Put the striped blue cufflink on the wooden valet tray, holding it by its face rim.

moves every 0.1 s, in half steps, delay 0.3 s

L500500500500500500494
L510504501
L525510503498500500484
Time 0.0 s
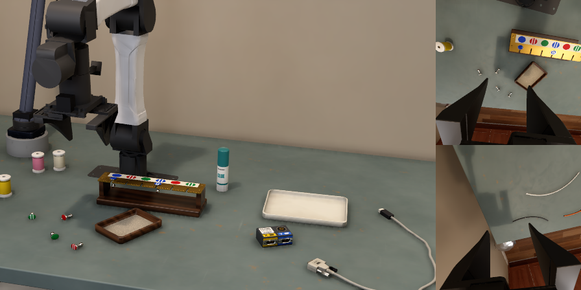C521 R291638588502600503596499473075 L440627581500600501596501473075

L550524510498498500500
L573538518496496498483
L594548525496496498500
L604554528496496498493
L602562529496496500500
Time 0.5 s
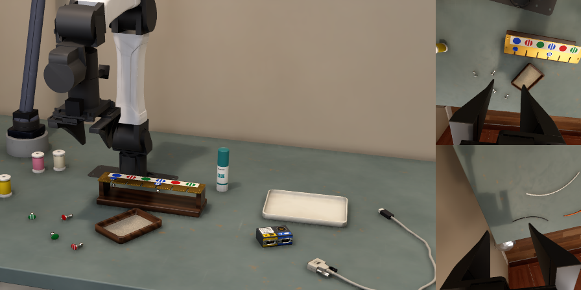C521 R291638588502600503596499473075 L448631582500600501597500474036

L592570528498496500500
L571566524
L546554519500496502500
L526534513
hold
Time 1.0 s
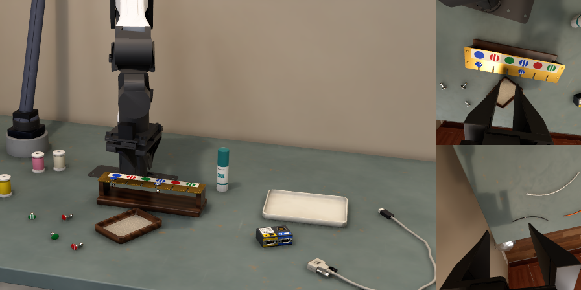C521 R291638588502600503596499473075 L470645588501600499597499477029

L502508504
hold
hold
L502508502
L508516501498500498500
L510520501
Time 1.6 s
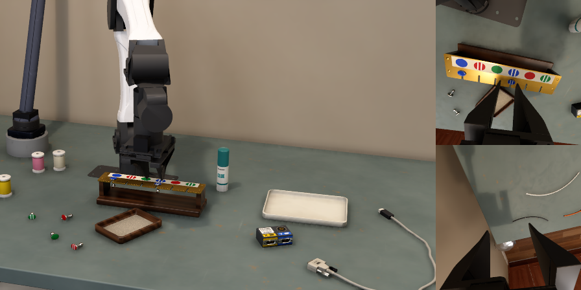C521 R291638588502600503596499473075 L474649590501600499598499478029

L508520499
L506516499
hold
hold
L502508504502500500484
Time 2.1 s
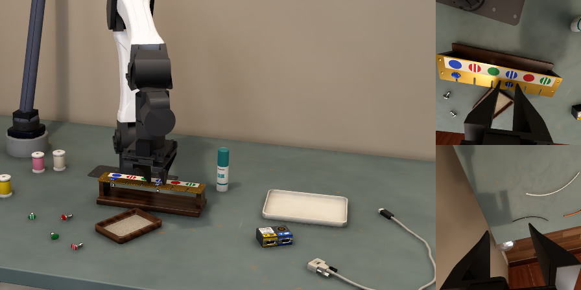C521 R291638588502600503596499473075 L475652589501600497598498479029

hold
hold
hold
hold
hold
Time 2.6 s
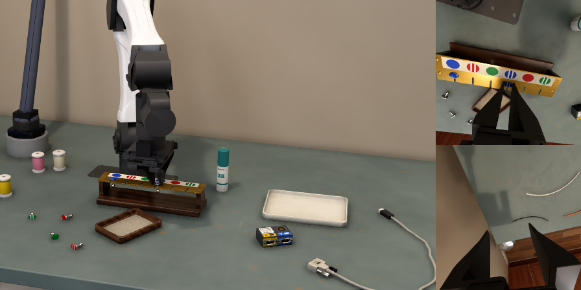C521 R291638588502600503596499473075 L475652589502600497598498479015

L497500492
L494492479
L492492463498500500500
L490494451
L481494444504500498500
L470494435516500496500
L458496428528500495500
L452502433533500492500
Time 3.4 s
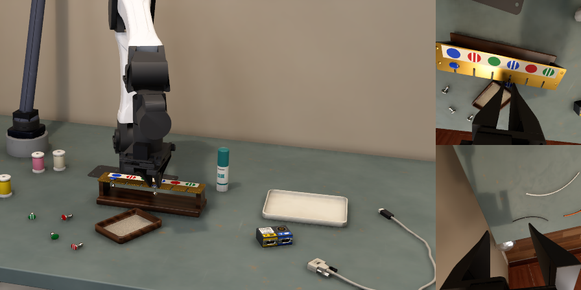C521 R291638588502600503596499473075 L473651582502600499598498479015

L457504445531500492500
L469504461524500495500
L484502482514500496500
L495500493508500497500
hold
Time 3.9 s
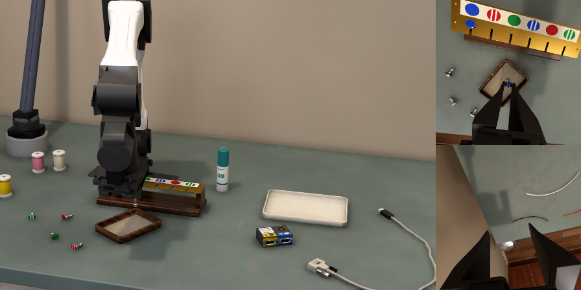C521 R291638588502600503596499473075 L464651568505598519598499479015

hold
L498512500504500498496
L498526502504502498509
L498542504504502498500
L497550506506502495500
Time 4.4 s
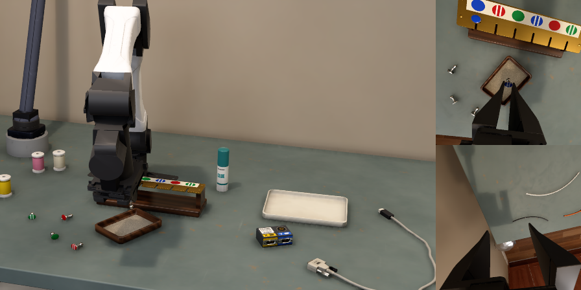C521 R291638588502600503596499473075 L463652568506597522598499479015

L495544493504502496500
L494534479
L495526474500500500500
L497524474500500500509
L498526480
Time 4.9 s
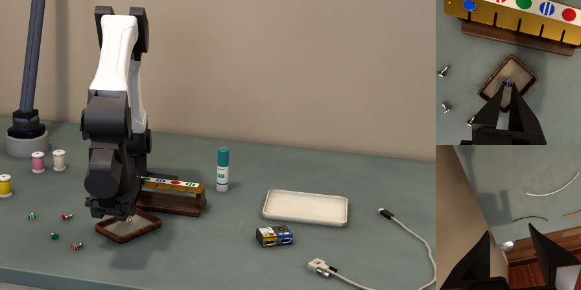C521 R291638588502600503596499473075 L462660566507597523597498478016

L498526484
L497518490
hold
L497506492498500498500
hold
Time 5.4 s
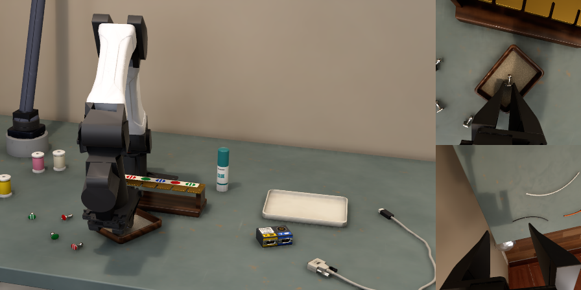C521 R291638588502600503596499473075 L462664563507597524597498478016

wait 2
L497508492498500500512
hold
L497506494
hold
L497498494498500500500
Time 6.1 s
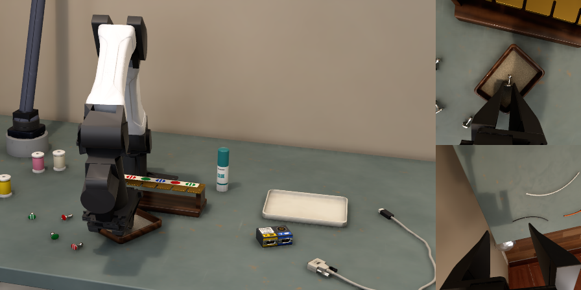C521 R291638588502600503596499473075 L462664563507597523597498478028

L497482494496500500500
L498460496492500503509
L500432498484502504500
L500410496478502504515
L502400498476500505500
L502412498480500504500
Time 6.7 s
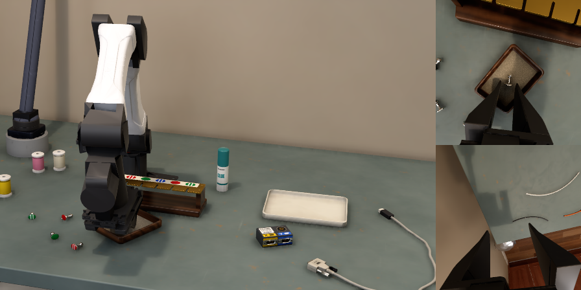C521 R291638588502600503596499473075 L462661564507597523598498478036

L502436500486500504500
L502460498
L502476498494500503500
L502484498496500502503
hold
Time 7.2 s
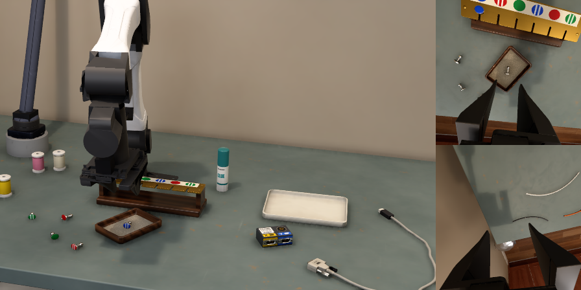C521 R291638588502600503596499473075 L462644563504599510597498477043

hold
hold
hold
hold
hold
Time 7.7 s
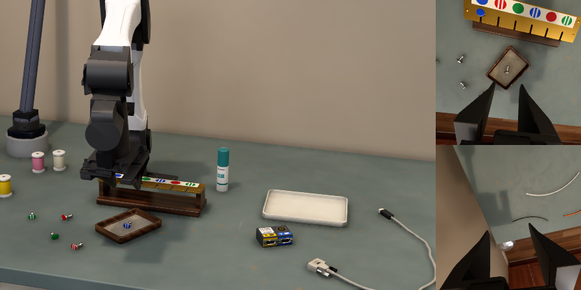C521 R291638588502600503596499473075 L462643564504599510597498477046

hold
hold
hold
hold
hold
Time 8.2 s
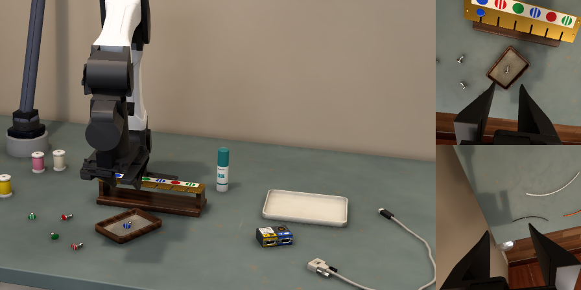C521 R291638588502600503596499473075 L462643564504599510597498477046

hold
hold
hold
hold
hold
hold
hold
hold
hold
hold
hold
hold
hold
hold
hold
hold
hold
hold
hold
hold
hold
hold
hold
hold
hold
hold
hold
hold
hold
hold
hold
hold
hold
hold
hold
hold
hold
hold
hold
hold
hold
hold
hold
hold
hold
hold
hold
hold
hold
hold
hold
hold
hold
hold
hold
hold
hold
hold
hold
hold
hold
hold
hold
hold
hold
hold
hold
hold
hold
L500490498
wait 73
done
